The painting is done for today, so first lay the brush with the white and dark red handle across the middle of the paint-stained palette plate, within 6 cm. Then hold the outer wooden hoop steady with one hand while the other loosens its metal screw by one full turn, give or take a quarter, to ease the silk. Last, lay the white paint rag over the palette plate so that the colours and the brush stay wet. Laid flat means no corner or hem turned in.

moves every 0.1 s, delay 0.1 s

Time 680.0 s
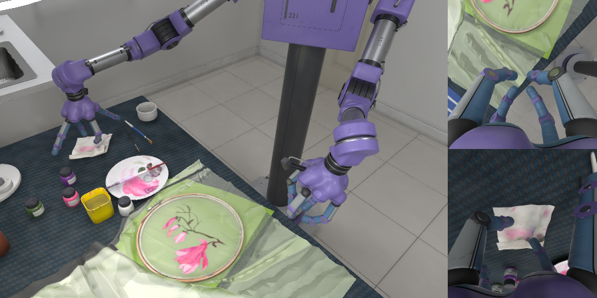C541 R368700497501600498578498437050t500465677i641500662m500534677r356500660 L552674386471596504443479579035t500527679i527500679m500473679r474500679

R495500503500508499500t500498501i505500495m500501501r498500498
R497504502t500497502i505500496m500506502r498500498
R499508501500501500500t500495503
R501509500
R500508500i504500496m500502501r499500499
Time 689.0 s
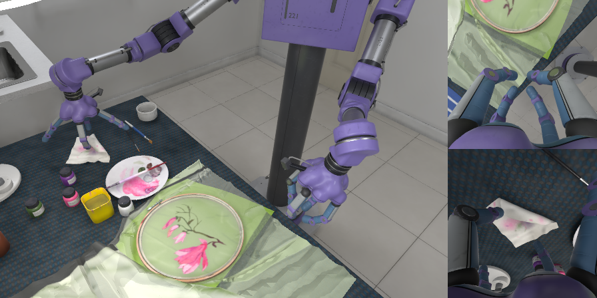C541 R370693488498600501525501403094t500437679i646500657m500550679r354500657 L552674386471596504443479579035t500527679i527500679m500473679r474500679

R497500499500511500500t500512500m500488500
R497500499500510501500t500512500m500488500
R497501500501510501500t500512500m500488500
R497500499501511501500t500512500m500488500
R497500498501511501500t500512500m500487500
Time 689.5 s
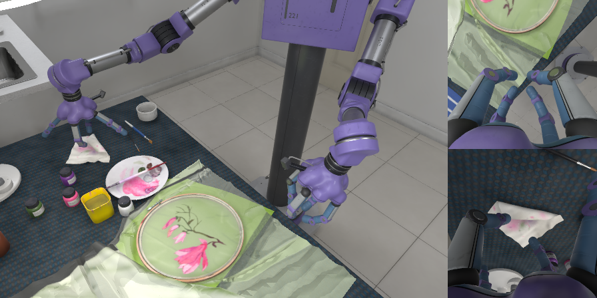C541 R369694488497600502505502400058t500455679i646500657m500533679r354500657 L552674386471596504443479579035t500527679i527500679m500473679r474500679

R497500499501510501500t500512500m500487500
R497501499500510500500t500512500m500494500
R497501499500510500500t500512500m500495499
R497500499501510501500t500512500
R498500499501510501500t500502498i499500501m500493497r501500501
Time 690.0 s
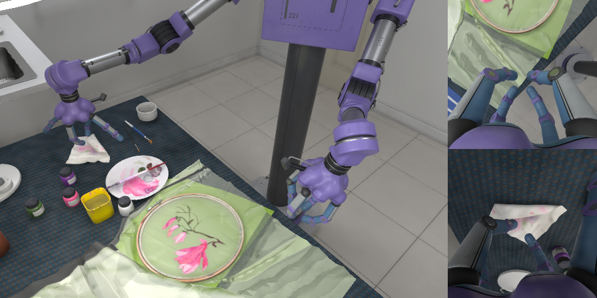C541 R367694487497600504486503401027t500474679i646500657m500521679r354500657 L552674386471596504443479579035t500527679i527500679m500473679r474500679

R497500498501511501500t500507495i494500505m500485492r505500504
R496500499501511501500t500503499i500500501m500497499r500500501
R497500499501510501500t500509498i496500503m500493496r503500503
R497500499501510501500t500513495i493500506m500488492r506500505
R498501499500511501500t500515492i492500506m500482488
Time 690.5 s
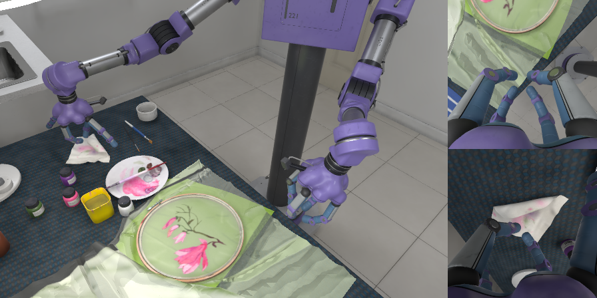C541 R365694487497600506466505406007t500484676i643500660m500511674r356500660 L552674386471596504443479579035t500527679i527500679m500473679r474500679

R497501498500511501500t500495502i504500497m500507504r497500497
R497500499501510501500t500492505i508500493m500514508r493500494
R497500498501510501500t500492505m500514508
R497500499501511501500t500497503
R497500499500511500500
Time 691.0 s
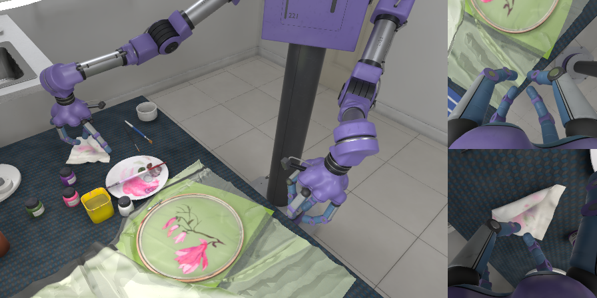C541 R364694486496600508448505415016t500482678i645500658m500517678r355500658 L552674386471596504443479579035t500527679i527500679m500473679r474500679

R497500499500510500500
R498500499501508501500
R498500499501506501500
R499501499500504501500
R499501500500503500500
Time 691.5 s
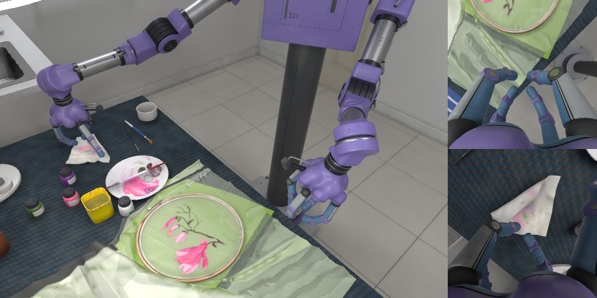C541 R362694486497600509436505424018t500481679i646500657m500518679r354500658 L552674386471596504443479579035t500527679i527500679m500473679r474500679

R499504500
R500506500
R500508500
R500508500
R500509500
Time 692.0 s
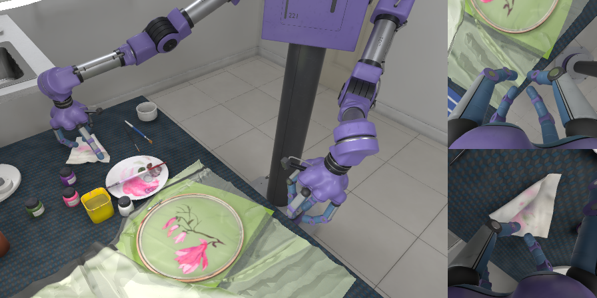C541 R362697486497600509434505425018t500481679i646500657m500518679r354500658 L552674386471596504443479579035t500527679i527500679m500473679r474500679

R500508500
R499508500
R500509499
R500509500
R500507500
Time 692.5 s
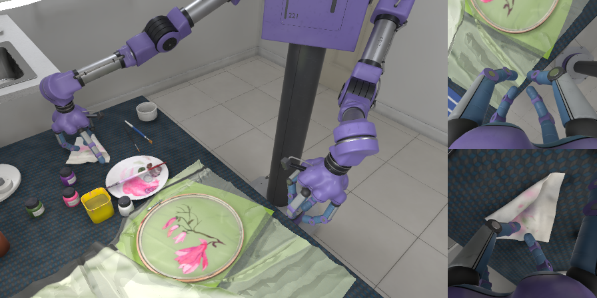C541 R362702486498600509434505425018t500481679i646500657m500518679r354500658 L552674386471596504443479579035t500527679i527500679m500473679r474500679

R500505500
hold
hold
hold
R501504501t500498500m500502500
R502508502t500497500m500503500
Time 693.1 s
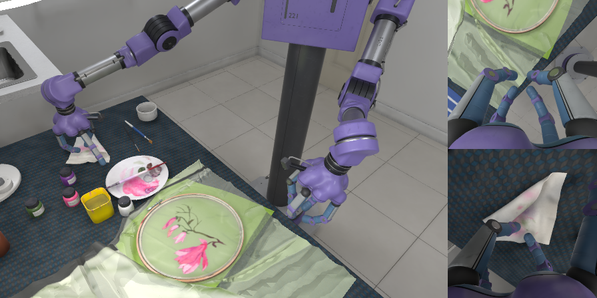C541 R362703486497600509434505425018t500481679i646500657m500518679r354500658 L552674386471596504443479579035t500527679i527500679m500473679r474500679

R503508502
R502504502t500496500m500505500
R502501502
R503501504t500495500m501507501
R503501504499501499500t500496500m501507501
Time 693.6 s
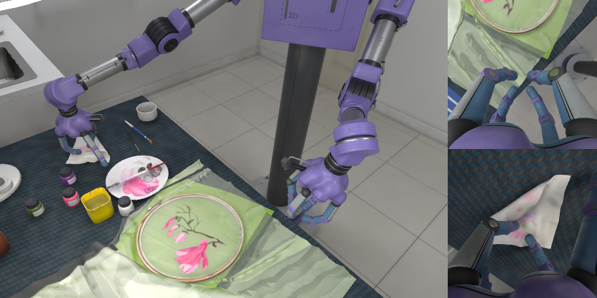C541 R363706486497600509434505425027t500477679i646500657m499523678r354500658 L552674386471596504443479579035t500527679i527500679m500473679r474500679

R503501504t500494500m501509501
R503501503499500499500m500508501
R503501503t500494500m500510501
R502501503499500498500m500509501
R502501503t500495500m501511501
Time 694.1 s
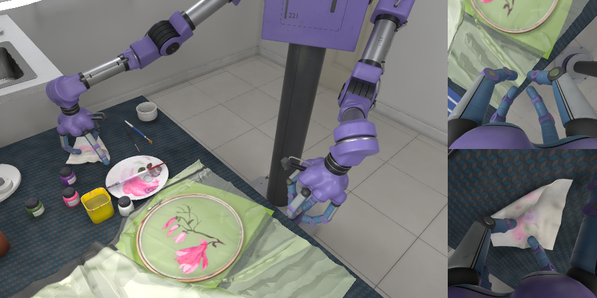C541 R365706488498600508434504425042t500469679i646500657m500531678r354500658 L552674386471596504443479579035t500527679i527500679m500473679r474500679

R502500503m501510501
R502501503500500499500t500495500m501511501
R502501502499500499500m500509501
R502501502499500499500t500494500m500511502
R503501503t500496500
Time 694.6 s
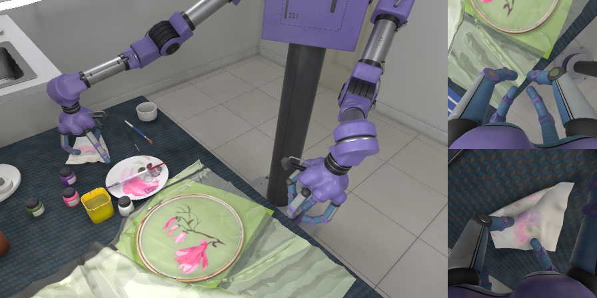C541 R366706489500600506434505425059t500462679i646500657m500541678r354500658 L552674386471596504443479579035t500527679i527500679m500473679r474500679

R503501503499500498500t500494500m500511502
R502501503
R502501503t500495500m500511501
R503501503500500499500
R502501503t500495500m500512501
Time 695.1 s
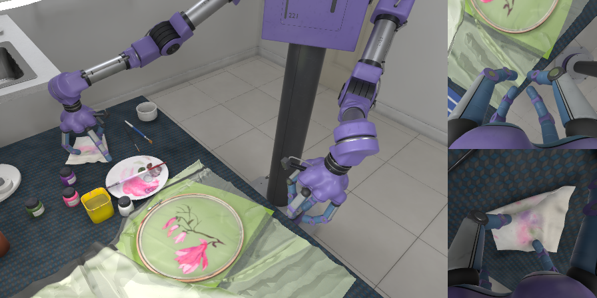C541 R367705491501600505434504425073t500455679i646500657m500548678r354500658 L552674386471596504443479579035t500527679i527500679m500473679r474500679

R502501503500500499500
R502501502t500494500m500511501
R503501502500500499500
R503501503t500494500m500510501
R503501503500500499500
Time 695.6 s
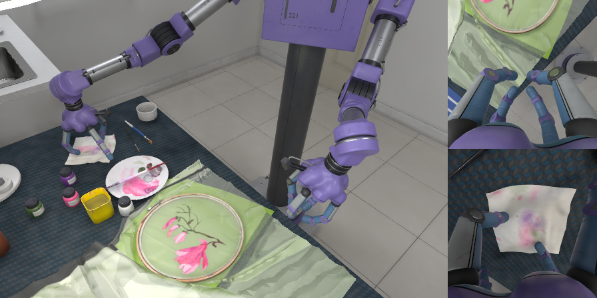C541 R368705492502600504434505425090t500448679i646500657m500557678r354500658 L552674386471596504443479579035t500527679i527500679m500473679r474500679

R502501503t500495500m500509501
R502501502
R502501502t500495500m500509501
R503501503
R503501503t500494500m501509501
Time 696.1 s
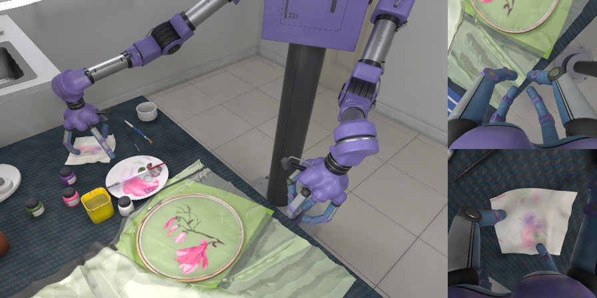C541 R369705494502600504434505425103t500441679i646500657m500564679r354500658 L552674386471596504443479579035t500527679i527500679m500473679r474500679

R502502503t500496500
R502502502t500494500m501509500
R503502503
R503501503t500495500m500510500
R503501502
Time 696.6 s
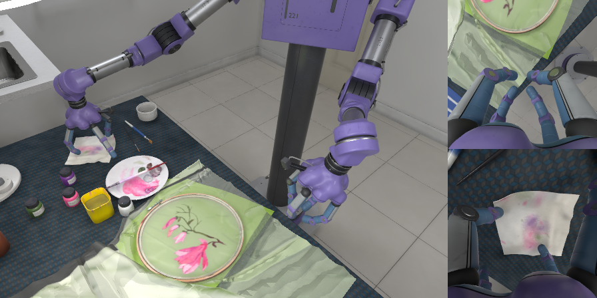C541 R371705495502600504434504425117t500434679i646500657m500570679r354500658 L552674386471596504443479579035t500527679i527500679m500473679r474500679

R503501502t500495500m500509500
R502501503t500496500
R502501503t500494500m501509500
R502501502m501507500
R502501502t500494500m501509500
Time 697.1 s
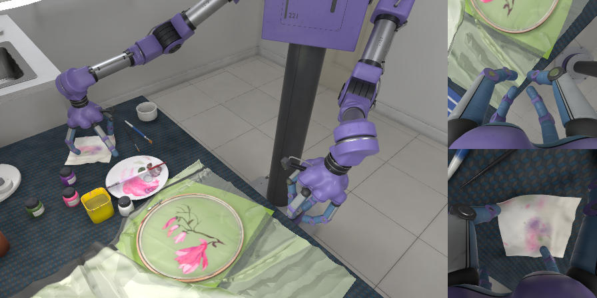C541 R372705496502600504434504425131t500427679i646500657m500578679r354500658 L552674386471596504443479579035t500527679i527500679m500473679r474500679

R502501503t500496500
R503501503t500495500m501508500
R503501502
R502501502t500495500m500507500
R502501502t500496500
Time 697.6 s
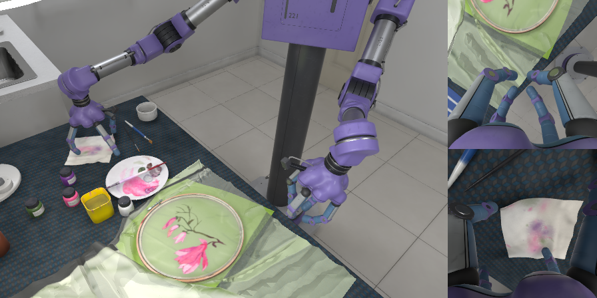C541 R373705498502600504434504425146t500420679i646500657m500586679r354500658 L552674386471596504443479579035t500527679i527500679m500473679r474500679

R502501502t500494500m500508500
R502501503m500506499
R502501503t500494500m500508499
R502501503m500506499
R502500502t500495500m499507500
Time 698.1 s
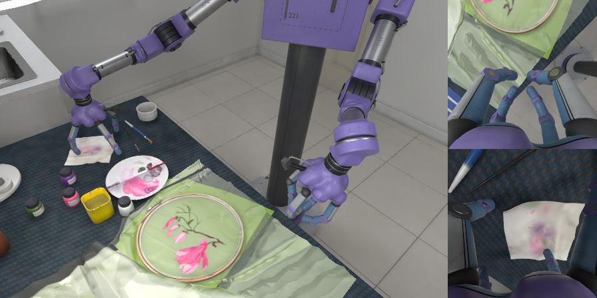C541 R374705499502600504434504425161t500413679i646500657m501593678r354500658 L552674386471596504443479579035t500527679i527500679m500473679r474500679

R502496501m499505500
R501492501t500494500m500507500
R500484501t500494500m500501501
R500478500m500498501
R499475500
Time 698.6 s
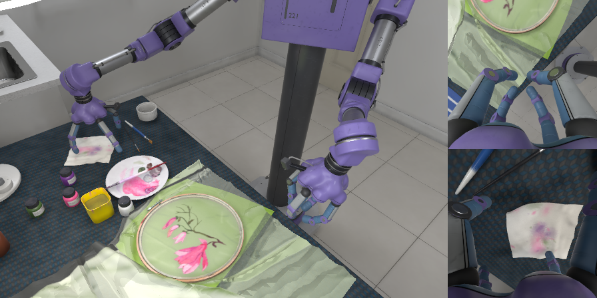C541 R375702500503600504434505425178t500405679i646500657m500602678r354500658 L552674386471596504443479579035t500527679i527500679m500473679r474500679

R500477500m500497500
R500486500
hold
hold
hold
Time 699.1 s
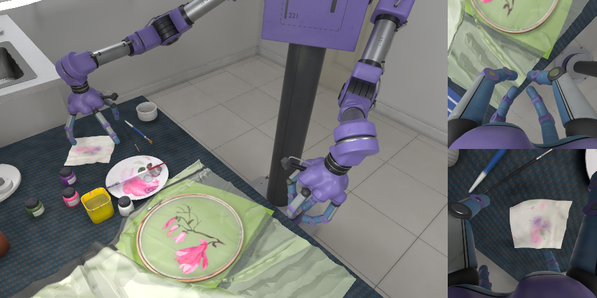C541 R375692500503600504434505425176t500402679i646500657m500597679r354500658 L552674386471596504443479579035t500527679i527500679m500473679r474500679

R502500496t500505500m500494500
R503500492499500500500t500511500m500488500
R504500490498499499500t500511500m500488500
R503500490t500508500m500488500
R503501490t500505500m500488500
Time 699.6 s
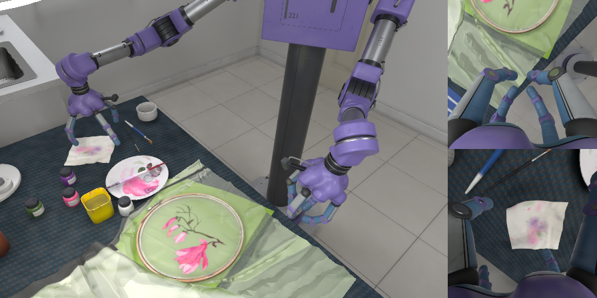C541 R376693497503600503435504424157t500412679i646500657m500588679r354500658 L552674386471596504443479579035t500527679i527500679m500473679r474500679

R504501491499500500500t500504500m500488500
R504501491t500506500m500488500
R503500491498500499500t500508500m500488500
R503500490t500509500m500488500
R504501491t500509500m500488500
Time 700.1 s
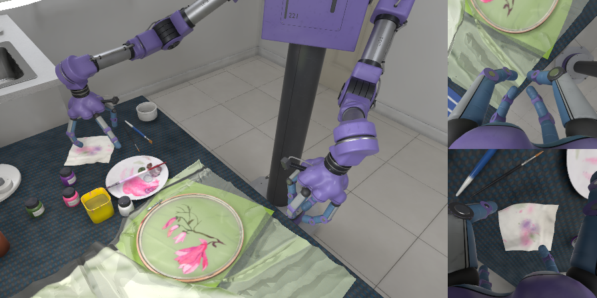C541 R378693492504600501435503424131t500420679i646500657m500570679r354500658 L552674386471596504443479579035t500527679i527500679m500473679r474500679

R504501490499499500500t500508500m500488500
R504500490t500510500m500488500
R503500491498500499500t500512500m500488500
R503501491t500512500m500488500
R504501491t500512500m500488500
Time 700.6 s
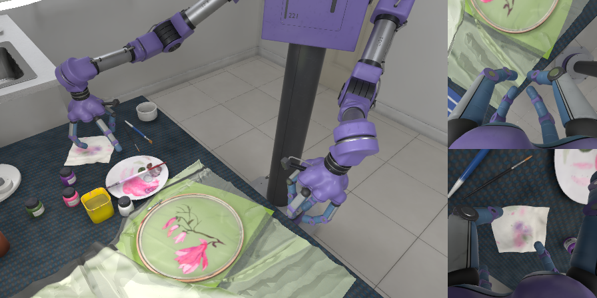C541 R380693487505600499436502424098t500435679i646500657m500553679r354500658 L552674386471596504443479579035t500527679i527500679m500473679r474500679

R504500490499499500500t500512500m500488500
R503500491t500513500m500488500
R503501491499499499500t500513500m500488500
R504501491498500499500t500513500m500488500
R504500490t500513500m500494500
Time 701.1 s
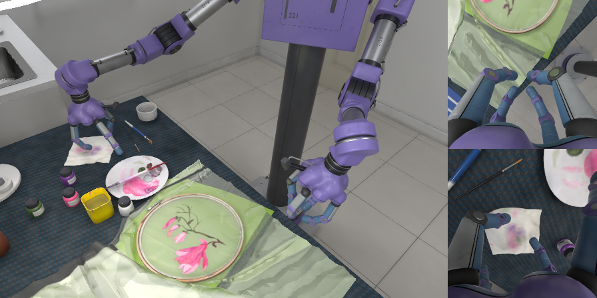C541 R381694482506600497436502423061t500455679i646500657m500536679r354500658 L552674386471596504443479579035t500527679i527500679m500473679r474500679

R504501491499500500500t500513500m500494500
R503502490499499500500t500503499i500500501m500495498
R503503492499499499500t500508496i495500504m500484494r504500504
R503505493t500504498i499500501m500496498r500500501
R502506494499500500500t500510497i497500503m500490495r505500504
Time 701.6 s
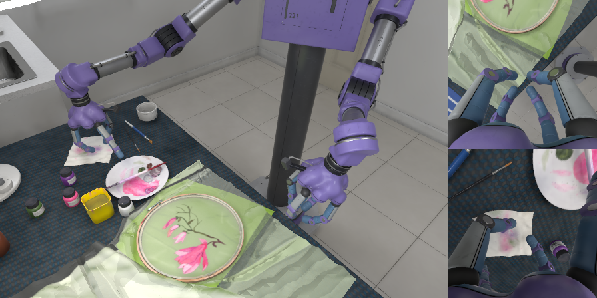C541 R383694477507600495437501422035t500469678i646500657m500524677r354500658 L552674386471596504443479579035t500527679i527500679m500473679r474500679

R501508496t500513495i498500502m500486492r505500505
R500509499t500497501i505500496m500504502r498500498
R501509500t500499501i502500498m500501501r496500497
R501509500t500493505i505500496m500515507r494500494
R500509500
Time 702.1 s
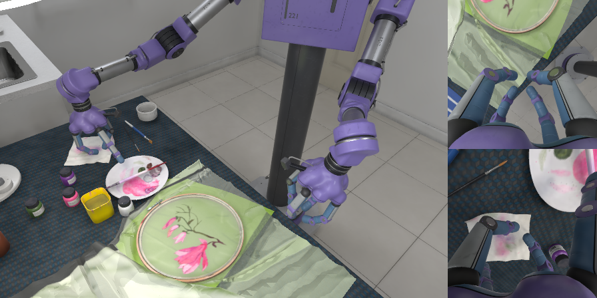C541 R384698475508600494437500422021t500476676i643500661m500517675r357500660 L552674386471596504443479579035t500527679i527500679m500473679r474500679

Rr497500497
R500501500
Rm500501501r495500496
Rr495500496
R499500502r497500497
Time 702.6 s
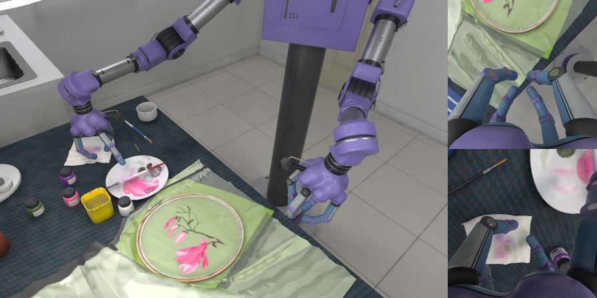C541 R384701475507600494437500422033t500474679i646500658m500526678r357500660 L552674386471596504443479579035t500527679i527500679m500473679r474500679

R497500510501500501500
R494499519502500501500
R492499527503500502500r497500497
R490498532503500503500
R490499534503500503500
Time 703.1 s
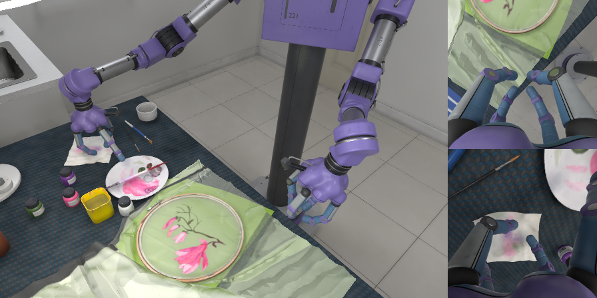C541 R382700482505600497437501422033t500474679i646500657m500526679r357500660 L552674386471596504443479579035t500527679i527500679m500473679r474500679

R490499533503500502500
R492502525503500502500
R494505517
R498510508
R499512503501500500500t500498500m500501500
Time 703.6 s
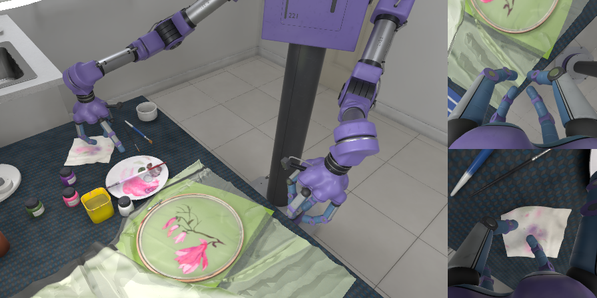C541 R377701497501600501437502423033t500474679i646500657m500526679r357500660 L552674386471596504443479579035t500527679i527500679m500473679r474500679

R500511500
R500507500t500497500m500503500
R501504501
R501503502t500495500m500505500
R502502503t500496500m500505500
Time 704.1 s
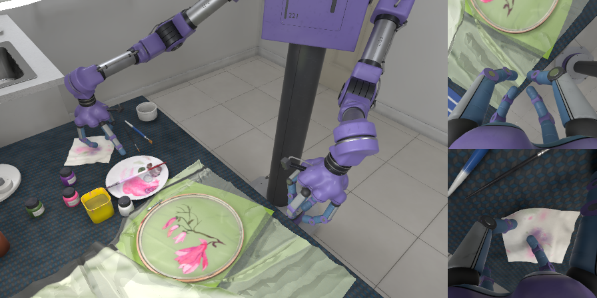C541 R377706498501600502437502423038t500471679i646500657m500528679r357500660 L552674386471596504443479579035t500527679i527500679m500473679r474500679

R503502504t500495500m500507500
R504501504t500496500m500508501
R504501504t500495500m500509501
R503501504t500495500m500510501
R503501504t500494500m500510500
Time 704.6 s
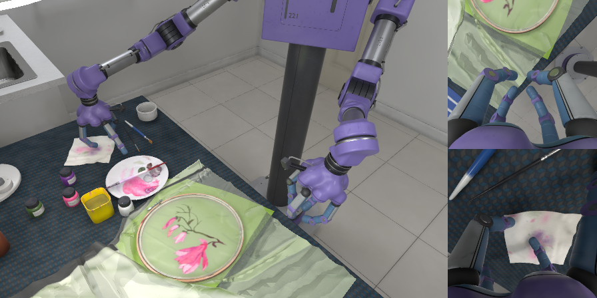C541 R379706500501600502437502422053t500464679i646500657m500537679r357500660 L552674386471596504443479579035t500527679i527500679m500473679r474500679

R502501503t500494500m500511500
R502501503t500494500m500512500
R503501503t500494500m500512501
R503501503t500493500m500513501
R503501503
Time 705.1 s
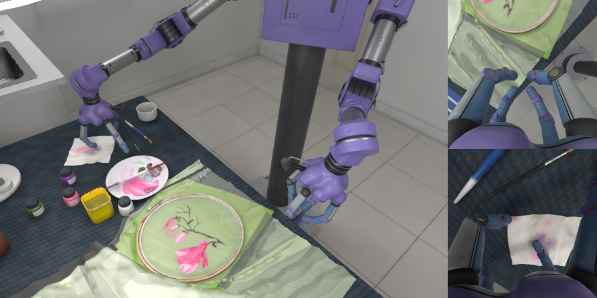C541 R380706501501600502437502423074t500455679i646500657m500548678r357500660 L552674386471596504443479579035t500527679i527500679m500473679r474500679

R502501503t500493500m501513501
R502501504
R502500503t500494500m501512501
R502497502t500496500
R501493501t500493500m500512501
